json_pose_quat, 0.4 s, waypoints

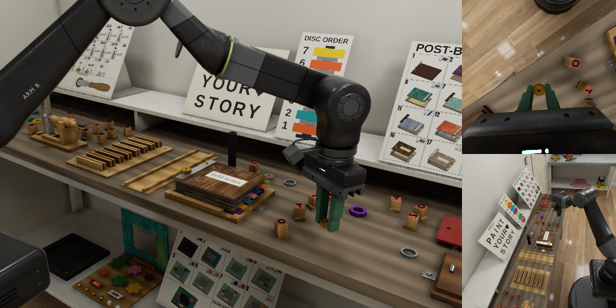R 435 -565 69, 0 -1 -100, 55 83 0, 23. Base. Camera -243 -716 462, 82 43 -37, 47 -88 2
{"arm": {"position": [0.435, -0.565, 0.069], "rotation": [0.003, 0.290, 0.957, -0.002], "gripper": 0.023}, "base": [0.000, 0.000, 0.000]}

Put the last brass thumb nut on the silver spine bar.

{"arm": {"position": [0.458, -0.497, 0.106], "rotation": [0.003, -0.010, 1.000, -0.001], "gripper": 0.000}}
